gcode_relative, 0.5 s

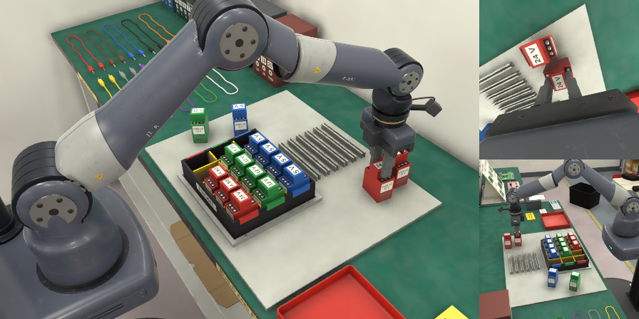R 661 -114 88, 0 0 -100, -13 -99 0, 28. Base. Camera 81 -622 756, 34 68 -65, 86 -50 -7

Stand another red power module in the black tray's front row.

G91 G1 X0.7 Y-0.5 Z33.4 A0.0 B0.0 C0.0 S0.3
